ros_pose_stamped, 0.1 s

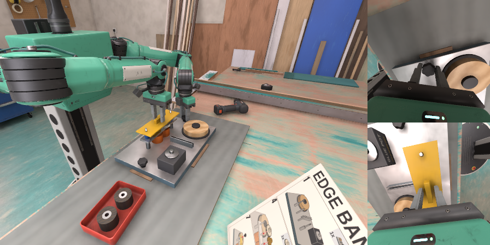R 473 51 939, 0 0 -100, -100 0 0, 29. L 501 238 863, 0 -1 -100, 89 -45 0, 34. Base. Camera 891 -487 1317, -41 75 -51, 88 48 -1
right_pose: {position: {x: 0.4733, y: 0.0515, z: 0.9393}, orientation: {x: 0.705, y: -0.709, z: 0.000, w: 0.001}}
right_gripper: {position: 0.0292}
left_pose: {position: {x: 0.5014, y: 0.2377, z: 0.8627}, orientation: {x: 0.851, y: 0.525, z: -0.003, w: 0.001}}
left_gripper: {position: 0.0340}
base: {forward: 0.0000, left: 0.0000, turn_left: 0.000}

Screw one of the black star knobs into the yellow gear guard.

right_pose: {position: {x: 0.4739, y: 0.0516, z: 0.9424}, orientation: {x: 0.705, y: -0.709, z: 0.000, w: 0.001}}
left_pose: {position: {x: 0.5019, y: 0.2377, z: 0.8676}, orientation: {x: 0.851, y: 0.525, z: -0.003, w: 0.002}}
left_gripper: {position: 0.0245}
